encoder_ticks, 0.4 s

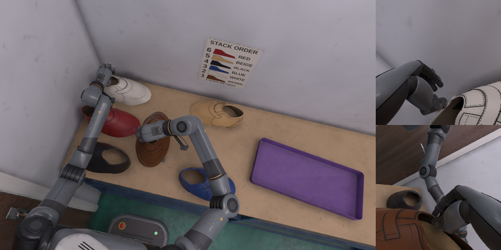R joints 53 46 -36 87 -64 74 91, 527 -4 246, 24 44 -86, -52 81 27, 0, tips 17 38 124, 24 56 124, 6 54 124, -13 49 120. L joints 44 12 0 62 -2 -36 11, 839 268 149, 55 9 -83, -83 5 -55, 25, tips 17 -26 123, 25 -68 125, 6 -68 124, -15 -69 121. Torso joints 660. Camera 190 -175 1221, 40 0 -92, 19 -98 9
2652,2566,1634,3038,1319,2894,3086,0,17,38,124,24,56,124,6,54,124,-13,49,120,2554,2187,2043,2758,2022,1636,2174,25,17,-26,123,25,-68,125,6,-68,124,-15,-69,121,660

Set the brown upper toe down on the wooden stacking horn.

2653,2574,1639,3045,1321,2896,3090,12,17,31,123,25,62,124,6,62,124,-14,58,120,2555,2184,2044,2756,2018,1640,2176,26,17,-26,123,25,-68,125,6,-69,125,-15,-69,121,660
